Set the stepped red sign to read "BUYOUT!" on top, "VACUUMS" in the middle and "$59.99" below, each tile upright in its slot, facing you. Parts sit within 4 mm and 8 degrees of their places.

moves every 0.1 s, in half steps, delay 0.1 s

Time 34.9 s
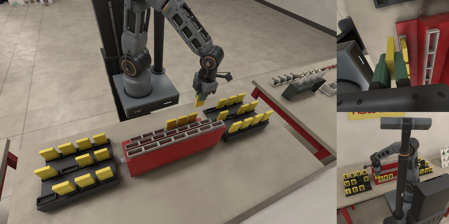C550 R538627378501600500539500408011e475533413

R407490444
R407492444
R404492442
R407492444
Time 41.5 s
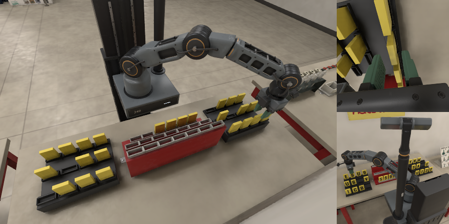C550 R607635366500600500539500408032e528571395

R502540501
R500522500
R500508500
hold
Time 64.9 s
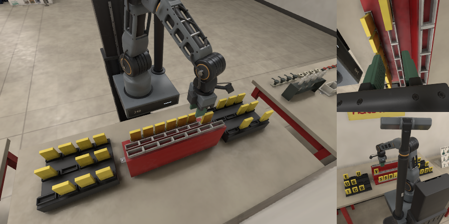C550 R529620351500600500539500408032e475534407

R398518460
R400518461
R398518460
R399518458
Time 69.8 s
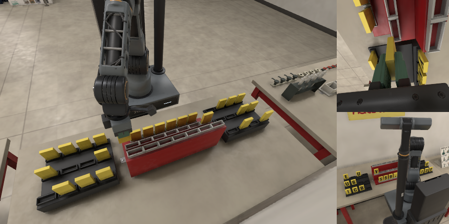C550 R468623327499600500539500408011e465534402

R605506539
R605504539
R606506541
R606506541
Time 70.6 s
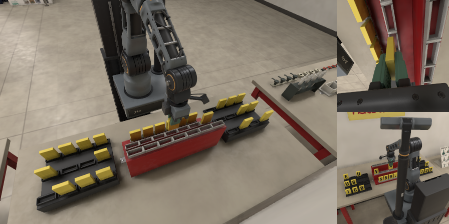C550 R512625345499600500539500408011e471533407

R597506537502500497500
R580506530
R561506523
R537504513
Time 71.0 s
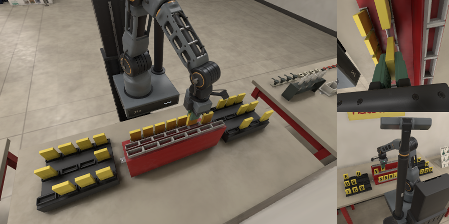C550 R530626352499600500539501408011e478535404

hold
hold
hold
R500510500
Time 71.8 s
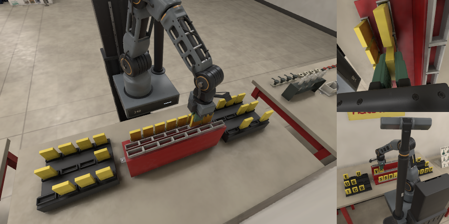C550 R533630353500600501539500408011e481536403

R500518500
R500510500
R500504500
hold
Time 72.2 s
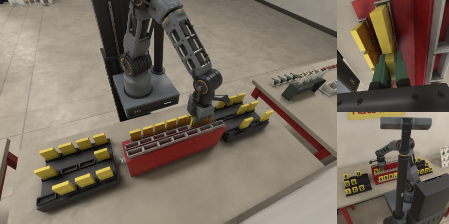C550 R533633353500600500539500408011e482536401

hold
R500502500500500500510
R500502500500500500508
hold
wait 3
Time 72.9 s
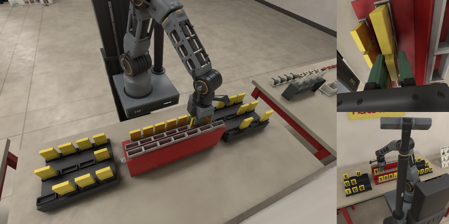C550 R533634353500600500539500408020e482536401

R500492500500500500513
R500482500
R502464501
R505446503
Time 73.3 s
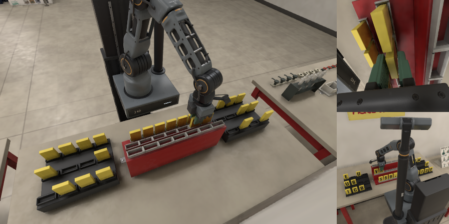C550 R533632353500600500539500408024e482536402

R515440514
R530446527
R548468545
R563492559
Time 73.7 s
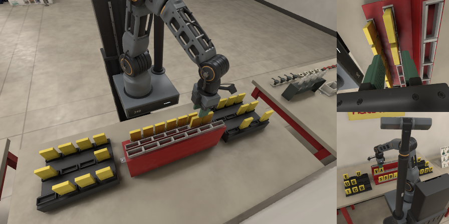C550 R537621356500600500539500408032e479535406

R572512567
R579522571
R578530572
R576534571
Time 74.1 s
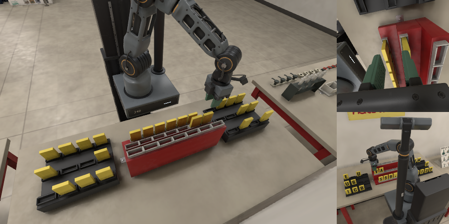C550 R551622369499600500539500408032e484536407

R577538570
R577540570
R576542571
R576542571
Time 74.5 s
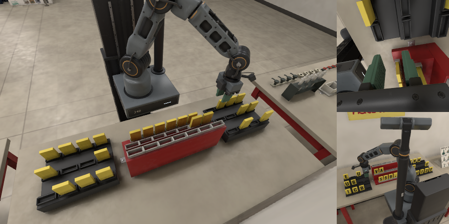C550 R567629384499600500539500408032e496540408

R574542568
R571542564
R562538556
R549532546
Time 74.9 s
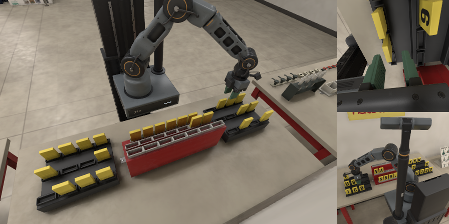C550 R583638399499600500539500408032e510547411

R534524530
hold
R503502502
hold
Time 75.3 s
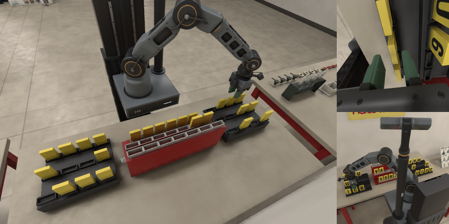C550 R590643405499600500539500408032e516552413

hold
R499520497
R498540496501500498482
R499548497
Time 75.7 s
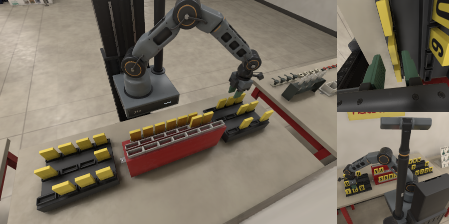C550 R590644405500600500539500408032e517552413

R498538499
R498522499
R500508500
hold
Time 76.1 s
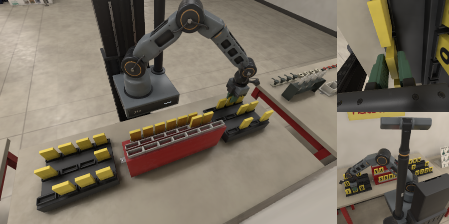C550 R590652405500600500539500408015e519555412

R500500500500500500486
hold
hold
hold
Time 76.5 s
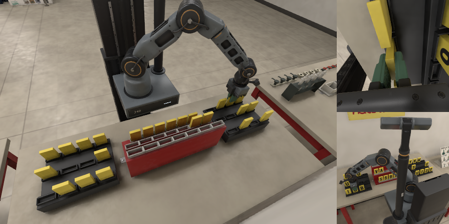C550 R590652405500600500539500408011e520555412

R500498500
R500488500
R500474500
R500450500
R498430499
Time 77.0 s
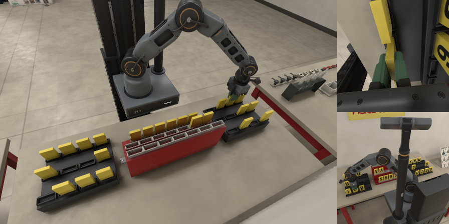C550 R590648405500600500539500408011e518554412

R492414493
R483412485
R469424474
R453440462
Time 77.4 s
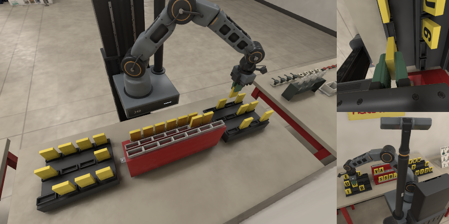C550 R588631403501600500539500408011e511548412

R436456447
R426468437499500502500
R421476434
R419476433
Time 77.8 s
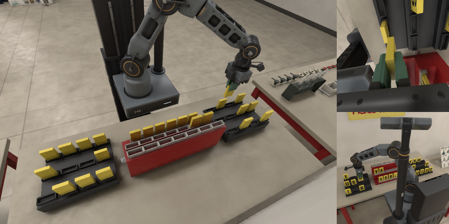C550 R574622392500600500539500408011e499541410

R419476433
R419478433
R419478433
R419476433
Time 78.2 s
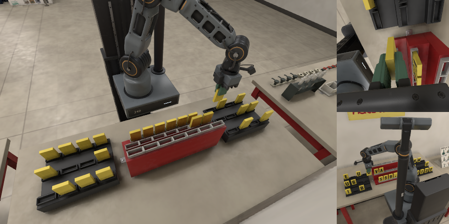C550 R557617378500600501539500408011e486536409

R419476433
R420478431
R420478431
R419478433
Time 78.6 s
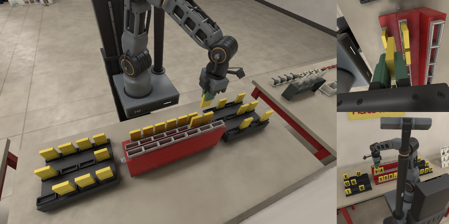C550 R540612363501600501539500408011e476534410

R423484435
R431496440
R446518454
R461536467
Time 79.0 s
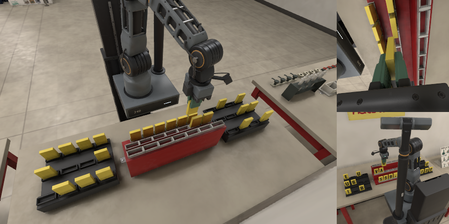C550 R525610351501600501539500408011e471533411

R479556480
R493566491
R499562497
R500548500
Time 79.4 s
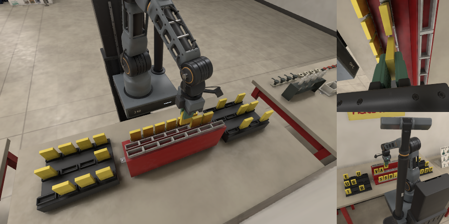C550 R521622347500600501539501408011e473534407

R500526500
R500510500
hold
hold
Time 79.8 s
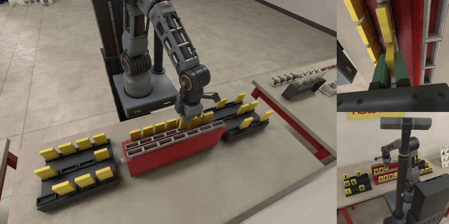C550 R521627347500600500539500408011e475534405

R500508500
R499518502
R499526502
R500526500
R500522500
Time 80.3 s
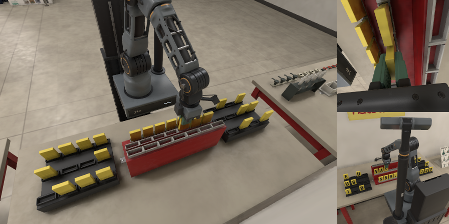C550 R521630347500600500539500408011e476535404

R500518500
R500510500
hold
hold
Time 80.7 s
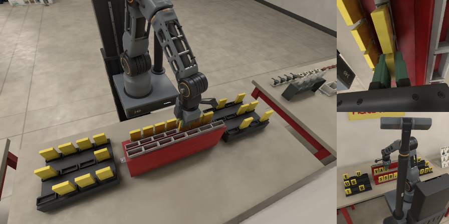C550 R521633348500600500539500408011e477535402

R500502500499500502510
R500502500499500502508
hold
hold
hold
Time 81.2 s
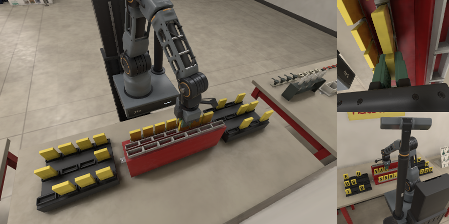C550 R521633348500600500539500408011e477535402

hold
R500494500500500500513
R500482500
R503464499
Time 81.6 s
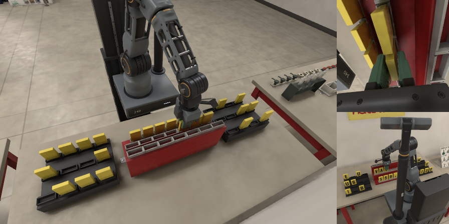C550 R521633348500600500539500408019e477535402

R505446503
R518438509
R535444519
R558464528
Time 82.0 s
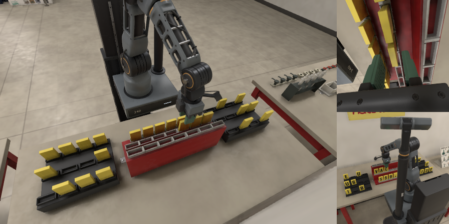C550 R522623348500600500539500408032e475534406

R576488536
R591506543
R596514546
R596516546
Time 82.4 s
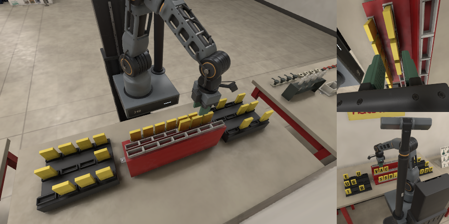C550 R538619356499600500539500408032e479535406

R598518547
R598520547
R598522547
R596522546
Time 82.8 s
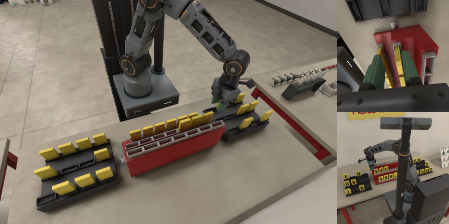C550 R558623365499600500539500408032e491538403

R596524546
R596526546
R597526544
R597524544
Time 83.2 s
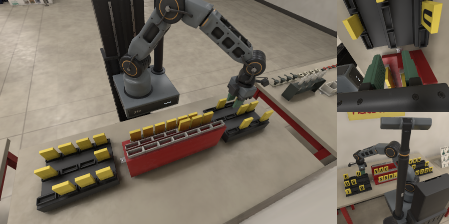C550 R578628375499600500539500408032e505545403

R596526546
R594526545
R591526543
R578524537
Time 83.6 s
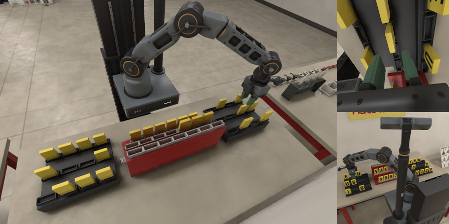C550 R598633385499600500539500408032e520557404

R562522528
R541514518
R518508509
hold
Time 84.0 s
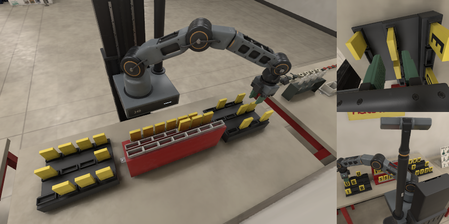C550 R612637392499600500539500408032e531570406

R499500497501500498500
hold
hold
R500498500
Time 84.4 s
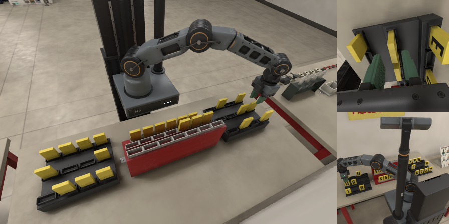C550 R612638392499600500539500408032e531570406

hold
R502498501
hold
R500498500
hold
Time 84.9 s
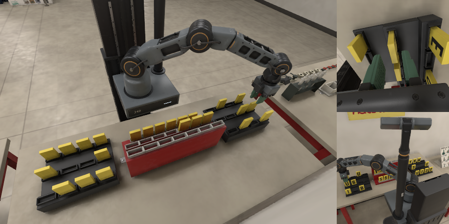C550 R613637392500600500539500408032e531570406

hold
R501522498
R501542498500500500482
R501548498
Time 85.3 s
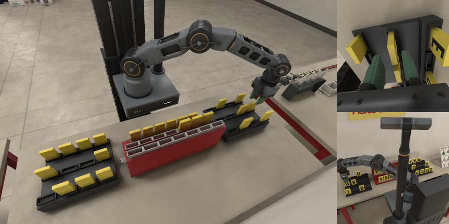C550 R613640392500600500539500408032e531571406

R500540500
R500524500
hold
hold
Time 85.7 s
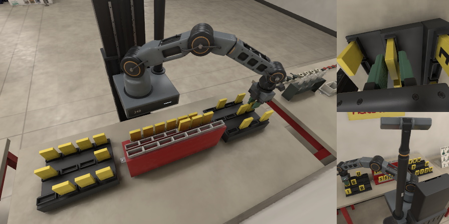C550 R613647392499600500539500408018e533574406

R500498500500500500486
hold
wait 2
R500498500
R500488500
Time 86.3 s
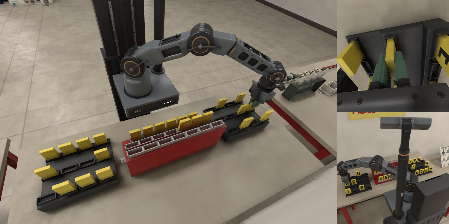C550 R613647392499600500539500408011e533574406

R498474499
R498450499
R498430499
R492416498
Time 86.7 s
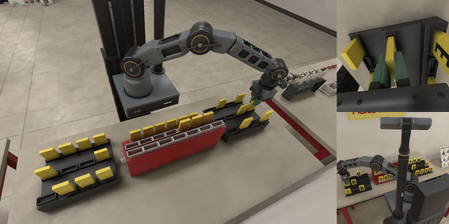C550 R613641392499600500539500408011e532572406

R481412493
R462424482
R442444472
R422462463500500500500
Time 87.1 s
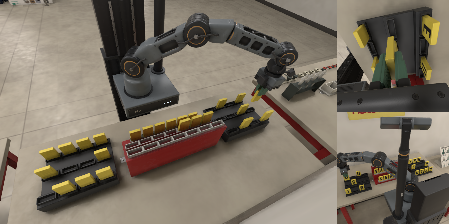C550 R609624390500600500539500408011e526564406

R409472457
R406480455
R404482454
R404482454
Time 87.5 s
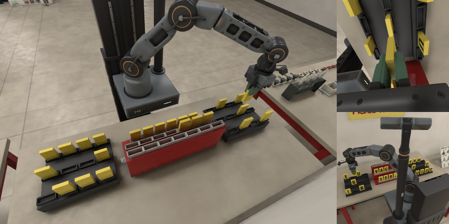C550 R591618381501600500539500408011e511549404

R402480453
R404480454
R404482454
R402482453
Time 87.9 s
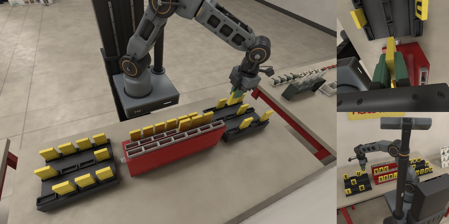C550 R571614372501600500539500408011e496540404

R402484453
R402488453
R401490452
R402492453
